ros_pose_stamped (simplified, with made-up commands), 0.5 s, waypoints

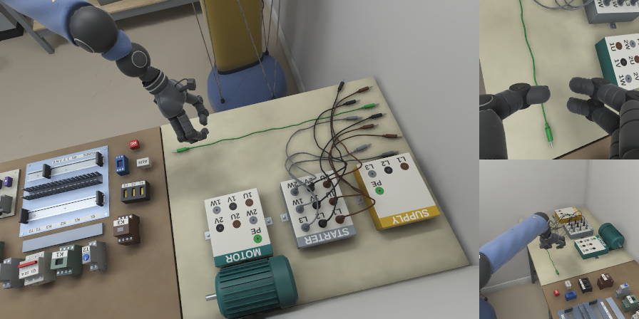R 763 -326 134, 37 37 -85, 90 -38 22, 22, tips 0 -23 158, 15 22 160, -15 22 160. Camera 1202 -291 846, -40 4 -92, 31 95 -9
pose: {position: {x: 0.7630, y: -0.3256, z: 0.1344}, orientation: {x: -0.786, y: -0.554, z: -0.269, w: 0.047}}
gripper: {position: 0.0225}
thumb: {thumb_x: 0.0000, thumb_y: -0.0231, thumb_z: 0.1585}
index: {index_x: 0.0152, index_y: 0.0220, index_z: 0.1602}
middle: {middle_x: -0.0152, middle_y: 0.0216, middle_z: 0.1601}

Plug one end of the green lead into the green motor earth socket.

pose: {position: {x: 0.7375, y: -0.4124, z: 0.0314}, orientation: {x: -0.733, y: -0.680, z: -0.006, w: 0.001}}
gripper: {position: 0.0223}
thumb: {thumb_x: 0.0000, thumb_y: -0.0234, thumb_z: 0.1586}
index: {index_x: 0.0152, index_y: 0.0220, index_z: 0.1603}
middle: {middle_x: -0.0152, middle_y: 0.0220, middle_z: 0.1600}
